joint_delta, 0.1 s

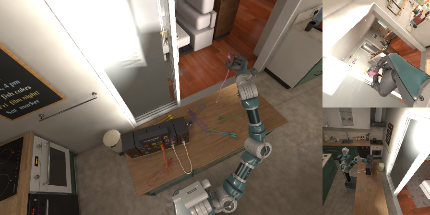R joints 125 43 -72 57 -120 51 -69, 702 -327 1625, 85 53 5, 53 -85 -1, 1, tips 17 34 107, 20 55 109, 7 46 62, -10 43 56, -22 42 51. Torso joints 709. Base. Camera 95 43 2213, 54 5 -84, -13 -98 -14

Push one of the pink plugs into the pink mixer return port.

R497552534572583521454499t502514492i501487492m500500500r500499500l501500500 B500500500
